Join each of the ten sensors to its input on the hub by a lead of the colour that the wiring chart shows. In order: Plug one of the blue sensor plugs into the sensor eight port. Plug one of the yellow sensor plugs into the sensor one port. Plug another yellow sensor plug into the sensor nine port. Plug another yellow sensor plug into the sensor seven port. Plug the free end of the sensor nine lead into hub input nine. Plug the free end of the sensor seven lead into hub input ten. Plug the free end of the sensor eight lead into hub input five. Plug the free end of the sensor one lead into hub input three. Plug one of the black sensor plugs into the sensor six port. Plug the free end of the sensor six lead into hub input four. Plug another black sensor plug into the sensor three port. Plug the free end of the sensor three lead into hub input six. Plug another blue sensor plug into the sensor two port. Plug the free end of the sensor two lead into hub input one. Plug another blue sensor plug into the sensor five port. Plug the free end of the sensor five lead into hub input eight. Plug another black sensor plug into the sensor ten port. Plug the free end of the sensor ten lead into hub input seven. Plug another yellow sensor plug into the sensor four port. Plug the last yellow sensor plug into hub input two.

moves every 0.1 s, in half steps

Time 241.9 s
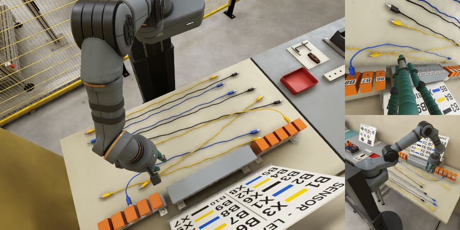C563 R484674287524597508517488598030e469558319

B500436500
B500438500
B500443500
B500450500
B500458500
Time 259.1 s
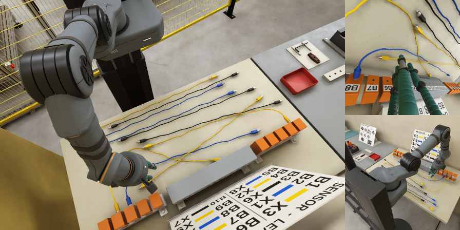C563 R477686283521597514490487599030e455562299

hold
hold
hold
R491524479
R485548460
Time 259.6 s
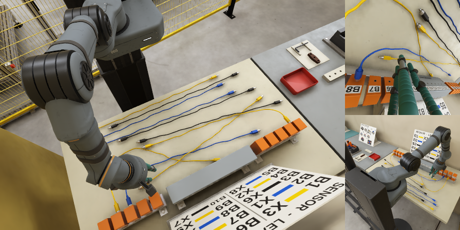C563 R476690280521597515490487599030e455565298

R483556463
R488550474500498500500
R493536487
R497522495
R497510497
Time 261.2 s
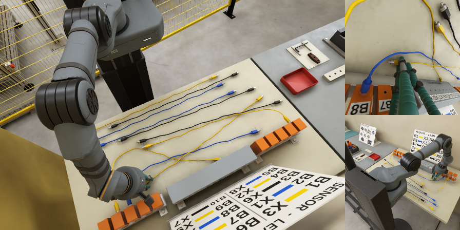C563 R473700275521597515490487599019e452578294

R500492500
R500484502500498500500
R499474504500488500500
R497468507500478500500
R495464505502470500500
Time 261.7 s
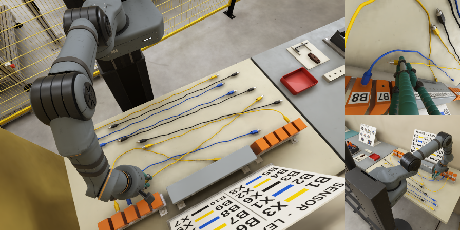C563 R473695276520597516481488597019e453573295

R495462505502464500500
R493460506500462502500
R494460508500462502500
R491460506502462500500
R489462505502462500500
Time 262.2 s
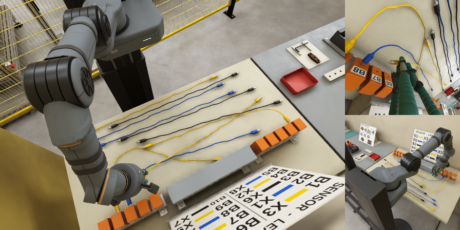C563 R471684277513597522449488585019e454566297

R487464505502462500500
R487464505500460502500
R480468504500462502500
R474476504500462502500
R472498496502462500500
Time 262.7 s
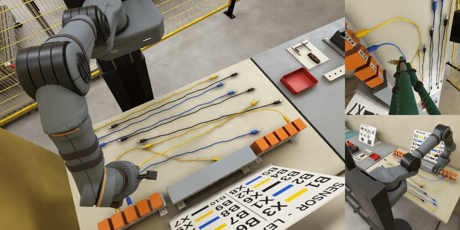C563 R466675278504597525422487561019e454561299

R478522493502462500500
R489536488500462500500
R499538486498462500500
R503534487498462500500
R503528487498462500500
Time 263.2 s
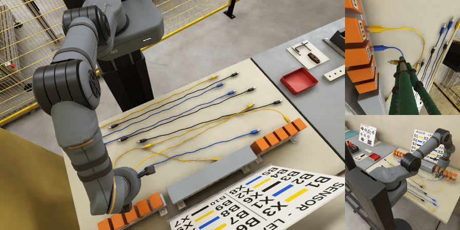C563 R463683275495596526405487529019e457570297

R501522487498468500500
R502516489500476500500
R501508494500486500500
hold
hold
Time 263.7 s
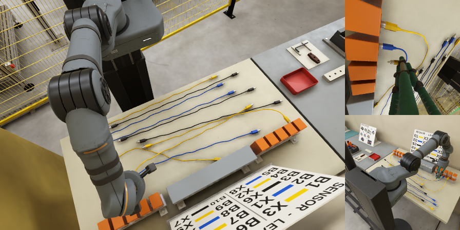C563 R464687273490596524401487510019e460574296

hold
hold
hold
hold
R509500486
R516500472498498500500
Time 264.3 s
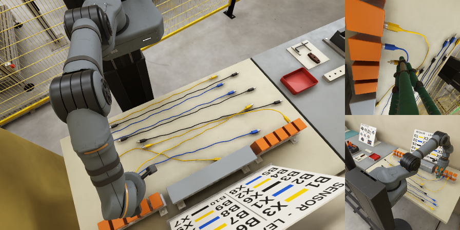C563 R465686271490597524401487510019e460575296

R516500470
R511500477
R508500480
R510500481
R511500477
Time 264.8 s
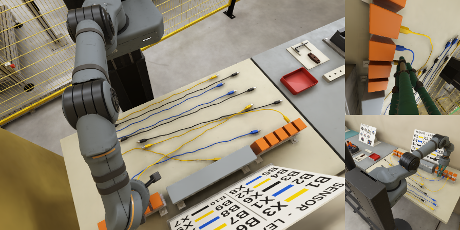C563 R467686266489596525401487510019e462581295

R513500475
R511502477
R510500479
R501500494496498499500
R497500503
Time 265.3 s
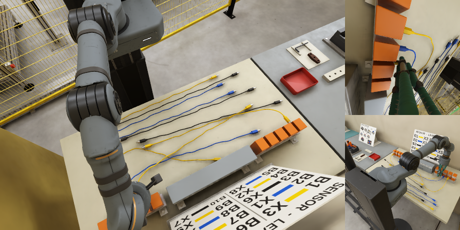C563 R468687265489596524401487509019e463584294

hold
R497498505
hold
hold
hold
hold
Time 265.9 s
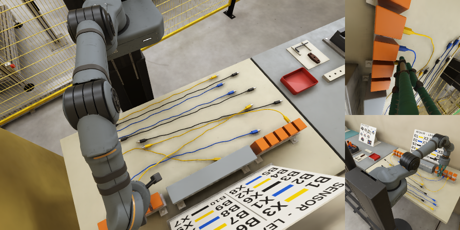C563 R468687265489597523401487509019e463581295

R497500505502500500510
R497500505502500500506
R497500503
hold
hold
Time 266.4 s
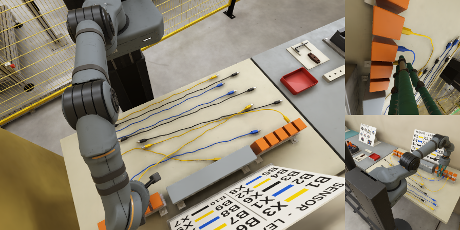C563 R467687265490597524401487509025e462581295

R500486502
R497464507
R497448523498498500500
R499444549498492498500
R524454562497488497500
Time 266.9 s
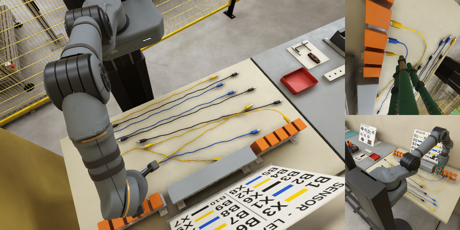C563 R467676273490597521401488505025e462567298

R560474558497486495500e531446536
R587492550497484497500e549474534
R594500545497484497500
R597502542495484495500
R597502540495484495500
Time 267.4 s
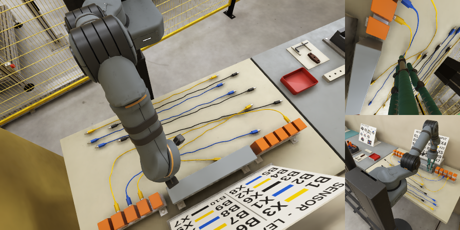C563 R491674286491598515401492491025e475558308

R597502540495484495500
R597506538494484493500
R596512536496484493500
R594516536497484495500
R589532529495486495500
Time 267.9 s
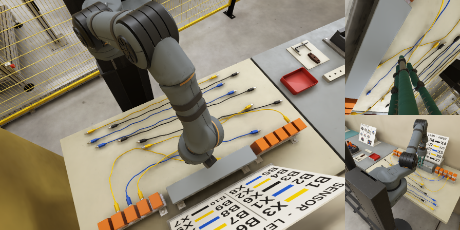C563 R517677296494599509403496476025e492559317

R579552523492484494500
R554568512494484493500
R522578499494484493500
R502576491494484493500
R498562492492484494500
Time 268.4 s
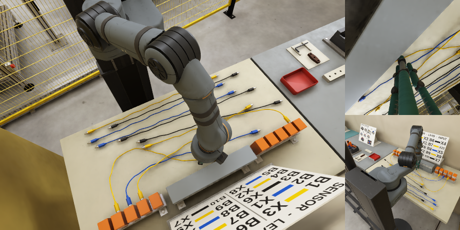C563 R526696298497600503408499462025e503573318

R499546496492486494500
R498530498495488495500
R498516498
R498506498500498498500
hold
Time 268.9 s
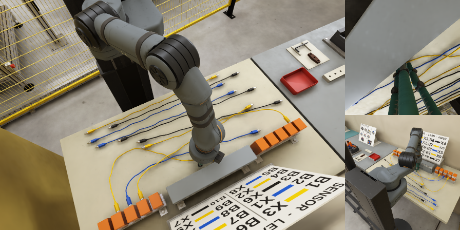C563 R526701297501600500411501455025e503577317

R500504498500500500483
hold
hold
hold
hold
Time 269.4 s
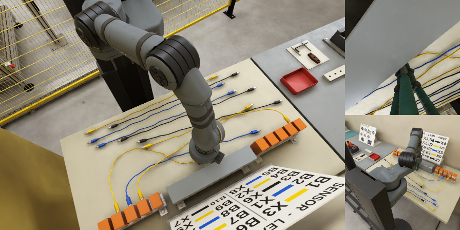C563 R527702297501600500411501455007e503577317

R498500500500500502497
hold
R500500500500500500505
hold
R498496500
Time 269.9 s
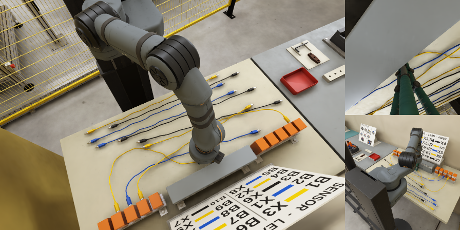C563 R526701297500600500411500455005e503577317

R498492500
R500484500500494500500
R500476500500484500500
R500472498500474500500
R500470498500468500500
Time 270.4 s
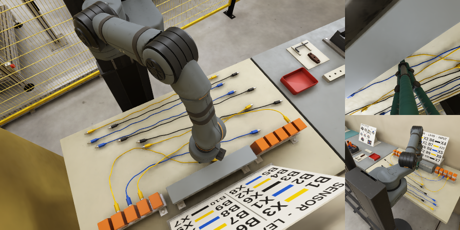C563 R526696297500600500418500443005e501573318

R500474502500466502500
R503476505500466502500
R504490507500466500500
R502510508500466500500
R501524506500470500500
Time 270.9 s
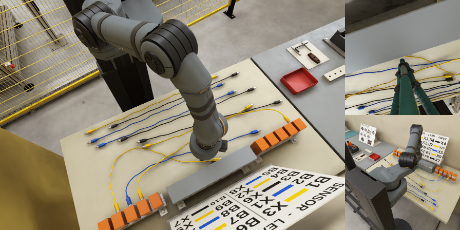C563 R527694299500600500441500419005e501570319

R502528502500474500500
R502528500500484500500
R500524500500494500500
R500520500
R500514498500500500521
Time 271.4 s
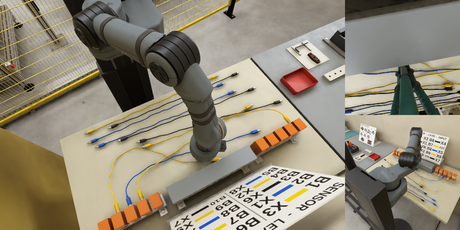C563 R527700299500600500449500414005e503576318

R500508498
R500504500
hold
hold
hold
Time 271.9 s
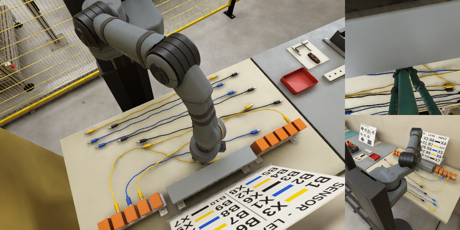C563 R527701299500600500449500414026e503577318

R500500500500500500504
R500496500
R500488500
R500480500498494502500
R500476498497486507500
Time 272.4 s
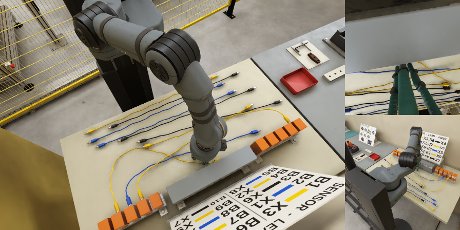C563 R527698299499600499452499412030e503575319

R502474500496478511500
R502474500497472515500
R502474500496470517500
R500474500496468517500
R497476505496468517500
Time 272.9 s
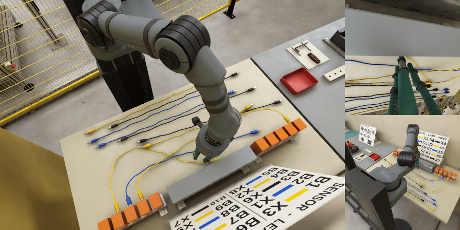C563 R527691298486599494479491403030e508571323

R498476509495470515500
R496480509495472515500
R496484509497478513500
R497490507498486509500
hold
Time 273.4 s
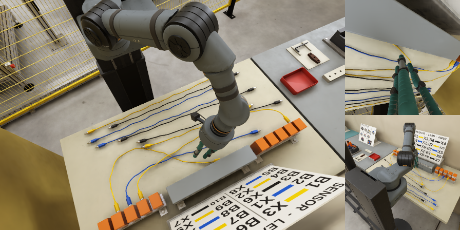C563 R526686300478597487500487401030e512568329

hold
hold
hold
hold
hold
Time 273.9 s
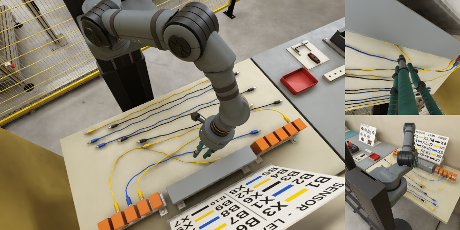C563 R526686300477597487499487401030e512568329

hold
hold
hold
hold
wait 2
R499518488507504486490
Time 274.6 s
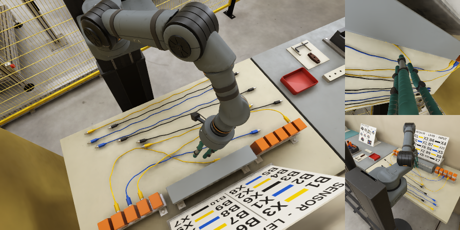C563 R526686300477597487499487401030e512568329

R499538476514508472500
R495548468517510467500
R497552470514508470500
R500546480508506482500
R502538491
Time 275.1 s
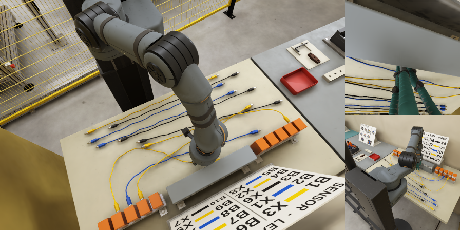C563 R526698294499600500491500400020e502575317

R503526497
R500516500500500498493
R498508498
R498504498
R500504500500500500490
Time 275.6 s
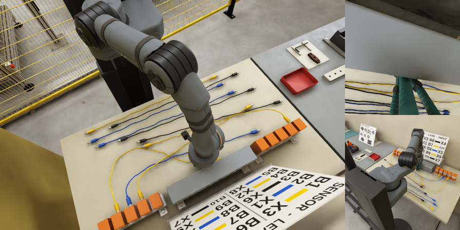C563 R526702294500600500491500400013e502579316

hold
hold
hold
R502498502
R502490502
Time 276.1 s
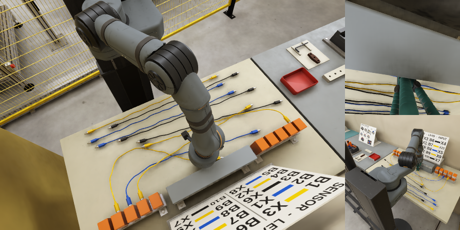C563 R526702294500600500491500400007e502579316

R500480502
R497472503
R497476503
R498488502
hold
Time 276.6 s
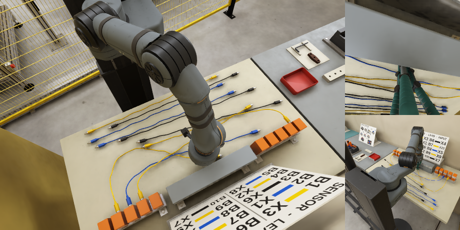C563 R526697295500600500491500400007e501574317

hold
hold
hold
hold
hold
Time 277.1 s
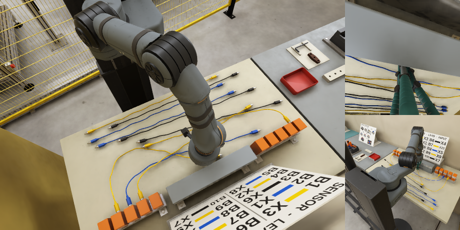C563 R526697295500600500491500400007e501574317

hold
hold
hold
hold
hold
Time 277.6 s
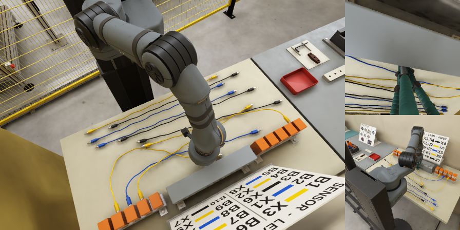C563 R526697295500600500491500400007e501574317

R496498511500496500500
R493498522500494500500
R492506528500494500500
R492516528500494500500
R494522518
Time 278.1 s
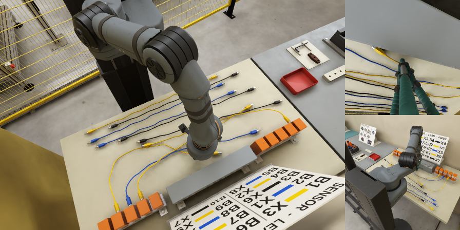C563 R524698300500600500495500400007e502573319

R497524507500498500516
hold
R500504500
hold
hold
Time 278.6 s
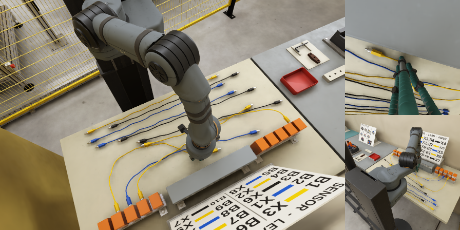C563 R524702301500600500496500400023e502575318

hold
R500498500500500500508
R500488500
R500476500500502502500
R500466500498506509500
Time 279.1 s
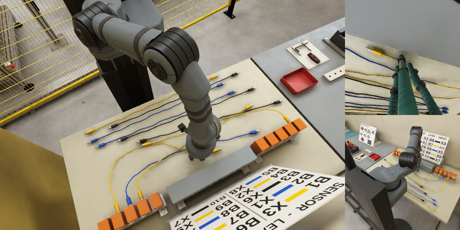C563 R524699301500600500496500400031e502573319

R501460504493512516500
R499458506491516523500
R497458507490518527500
R495466505489518525500
R493474504490514521500
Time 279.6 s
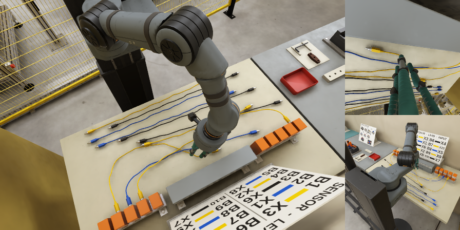C563 R523688302481598494482490402031e509567326

R494486501
R498496500499502504500
hold
hold
hold
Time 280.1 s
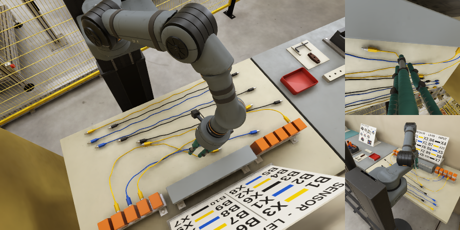C563 R522687302475597493480487403031e511567327

hold
hold
hold
hold
hold
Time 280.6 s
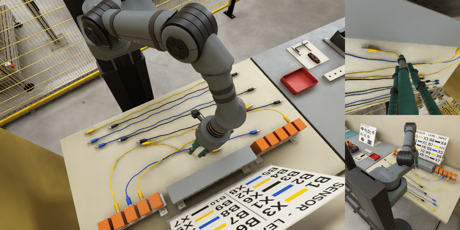C563 R522687302475597492480487403031e511568327

hold
hold
hold
hold
hold
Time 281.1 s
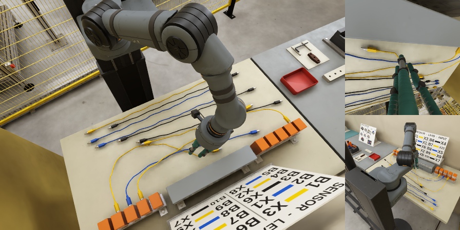C563 R522687302475597492480487403031e511568327

hold
hold
hold
hold
hold
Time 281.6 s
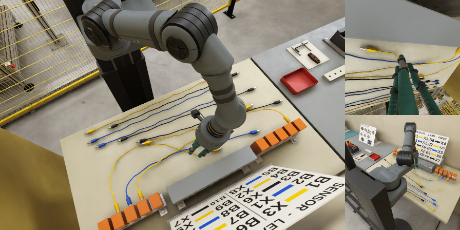C563 R522687302475597492480487403031e511568327

hold
hold
hold
hold
hold
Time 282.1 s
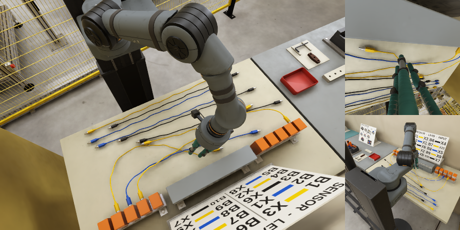C563 R522687302475597493480487403031e511568327

hold
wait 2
R502500502
R510500506500502500500
R517500511500504500500
R521500512500506500500
